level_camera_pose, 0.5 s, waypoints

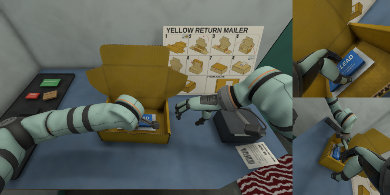R 130 356 231, -13 99 4, -93 -14 34, 45, tips 12 11 104, 17 68 106, 4 68 105. L -34 452 294, -1 100 0, -5 0 -100, 47, tips 12 -9 104, 18 -68 105, 3 -68 105. Base. Head 0 35. Camera 1285, 0 74 67, 100 0 0
R533589308487599504407486534045t500500500i500500500m500500500 L492613324499600500495500400047t500500500i500500500m500500500 B500500500 E500500

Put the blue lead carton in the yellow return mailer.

Rt500501500 L491614324500600500496500400033t501485499i499510499m500505499
